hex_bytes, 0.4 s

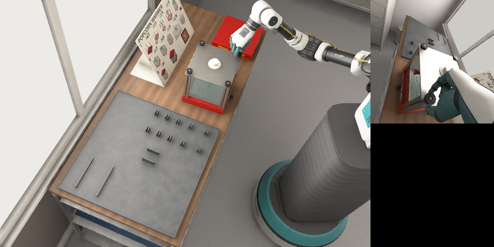R 356 1346 1194, 0 100 0, -76 0 -65, 11, tips 12 28 124, 17 64 126, 7 45 69, -10 41 62, -22 41 56. Base. Camera 1583, 7 86 51, 100 -8 0

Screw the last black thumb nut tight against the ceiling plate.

800800800800800800D057DB7418277FB8B9826800800800800800800800800800800800800
